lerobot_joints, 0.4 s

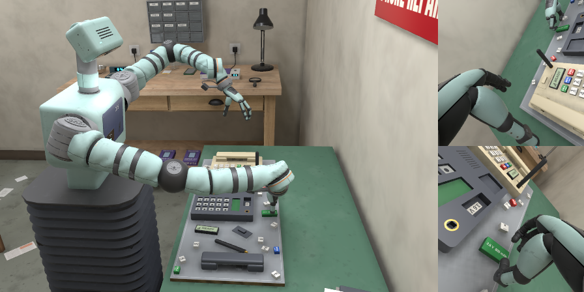R joints 74 24 -43 33 120 -90 -48, 626 -108 41, 0 1 -100, 6 100 1, 19, tips 14 17 91, 14 61 91, 5 36 62. L joints 93 89 -81 118 101 -58 46, 492 254 216, 0 0 -100, -91 42 0, 81, tips 13 10 103, 18 -89 104, 3 -90 105. Torso joints 258. Base. Camera 578 -1141 756, -10 90 -43, 99 10 -3
{"right_j1.pos": 73.9, "right_j2.pos": 23.9, "right_j3.pos": -42.6, "right_j4.pos": 33.0, "right_j5.pos": 120.2, "right_j6.pos": -89.9, "right_j7.pos": -48.4, "right_grip.pos": 23, "right_thumb_x.pos": 13.5, "right_thumb_y.pos": 17.2, "right_thumb_z.pos": 90.5, "right_index_x.pos": 13.8, "right_index_y.pos": 61.1, "right_index_z.pos": 91.3, "right_middle_x.pos": 5.4, "right_middle_y.pos": 36.3, "right_middle_z.pos": 62.4, "left_j1.pos": 93.0, "left_j2.pos": 89.5, "left_j3.pos": -80.9, "left_j4.pos": 118.3, "left_j5.pos": 100.8, "left_j6.pos": -57.9, "left_j7.pos": 46.1, "left_grip.pos": 100, "left_thumb_x.pos": 12.7, "left_thumb_y.pos": 10.3, "left_thumb_z.pos": 103.3, "left_index_x.pos": 17.8, "left_index_y.pos": -89.0, "left_index_z.pos": 104.3, "left_middle_x.pos": 3.5, "left_middle_y.pos": -89.5, "left_middle_z.pos": 105.2, "t1.pos": 258.4, "forward.pos": 0.0, "left.pos": 0.0, "turn_left.pos": 0.0}

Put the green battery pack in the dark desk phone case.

{"right_j1.pos": 73.5, "right_j2.pos": 24.2, "right_j3.pos": -42.8, "right_j4.pos": 33.8, "right_j5.pos": 119.6, "right_j6.pos": -89.3, "right_j7.pos": -48.1, "right_grip.pos": 23, "right_thumb_x.pos": 13.6, "right_thumb_y.pos": 17.0, "right_thumb_z.pos": 90.5, "right_index_x.pos": 13.3, "right_index_y.pos": 61.0, "right_index_z.pos": 91.0, "right_middle_x.pos": 4.5, "right_middle_y.pos": 36.3, "right_middle_z.pos": 62.6, "left_j1.pos": 92.9, "left_j2.pos": 89.4, "left_j3.pos": -80.9, "left_j4.pos": 118.2, "left_j5.pos": 100.9, "left_j6.pos": -57.9, "left_j7.pos": 46.0, "left_grip.pos": 100, "left_thumb_x.pos": 12.7, "left_thumb_y.pos": 10.3, "left_thumb_z.pos": 103.3, "left_index_x.pos": 17.8, "left_index_y.pos": -89.0, "left_index_z.pos": 104.3, "left_middle_x.pos": 3.5, "left_middle_y.pos": -89.5, "left_middle_z.pos": 105.2, "t1.pos": 258.4, "forward.pos": 0.2, "left.pos": 0.1, "turn_left.pos": 0.0}
